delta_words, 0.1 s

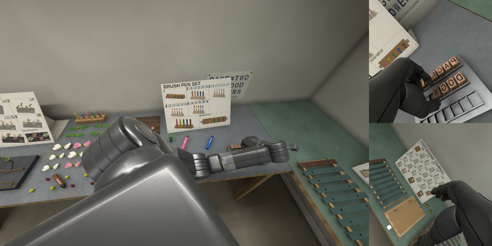R 603 191 -172, 0 100 0, 84 0 55, 96, tips 15 -12 123, 21 106 124, 4 106 125, -13 107 122, -28 104 102. L 340 619 351, 0 100 2, 10 2 -99, 16, tips 15 -25 124, 15 -69 125, 7 -43 70, -10 -41 60, -22 -40 55. Base. Head 57 48. Camera 670, 0 75 66, 100 0 0

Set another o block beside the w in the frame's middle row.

R right 0 L left 8 up 54 away 6 cw 9 close 1t500500500i500501500m500500502r500500504l501500504 B500500500
